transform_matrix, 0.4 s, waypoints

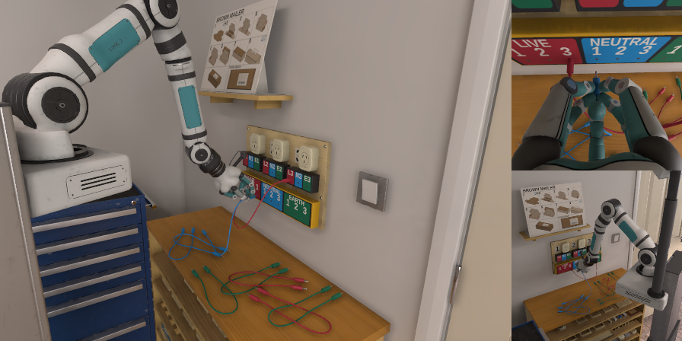R 633 -85 209, 63 -30 -71, -77 -29 -56, 16, tips 0 -18 147, 17 -6 147, 5 8 144, 12 -17 94, -9 -2 144. Camera -250 -697 593, 81 53 -26, 55 -84 2
matrix: 0.040 -0.773 0.634 0.633 -0.910 -0.290 -0.297 -0.085 0.413 -0.565 -0.714 0.209; gripper: 0.016; thumb: 0.000 -0.018 0.147; index: 0.017 -0.006 0.147; middle: 0.005 0.008 0.144; ring: 0.012 -0.017 0.094; little: -0.009 -0.002 0.144

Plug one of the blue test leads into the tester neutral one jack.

matrix: 0.047 -0.773 0.632 0.647 -0.908 -0.296 -0.295 -0.092 0.415 -0.560 -0.717 0.199; gripper: 0.001; index: 0.018 -0.006 0.147; middle: -0.002 0.001 0.139; little: -0.001 0.003 0.138
